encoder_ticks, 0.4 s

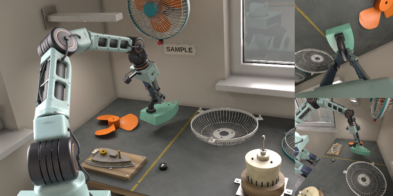R joints -15 51 -46 74 37 48 5, 703 -167 168, 31 -20 -93, 61 79 4, 23. Torso joints 322. Camera -665 -384 793, 90 17 -41, 13 -98 -11
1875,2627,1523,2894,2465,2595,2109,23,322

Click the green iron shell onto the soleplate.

1636,2616,1355,3028,2410,2692,2512,14,321
